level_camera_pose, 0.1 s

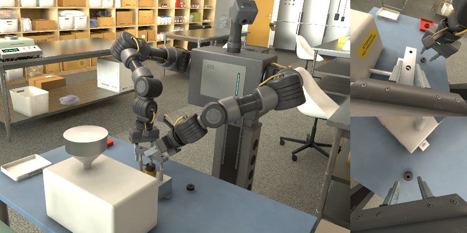R -94 615 1190, 0 100 0, -93 0 -37, 46. L -54 520 1048, -62 64 45, 59 0 81, 32. Base. Camera 1516, 2 34 94, 100 -5 0
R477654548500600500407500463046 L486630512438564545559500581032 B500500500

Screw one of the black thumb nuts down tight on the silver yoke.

L487631512438564544559501581000
